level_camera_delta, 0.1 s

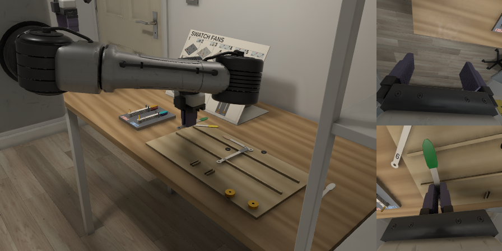R 5 468 988, -1 100 0, 64 0 -77, 9. L -460 234 1339, 0 100 0, 63 0 -78, 94. Base. Camera 538, 0 44 90, 100 0 0

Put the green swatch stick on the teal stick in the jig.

R460496538500501500491 L499500501 B500500500
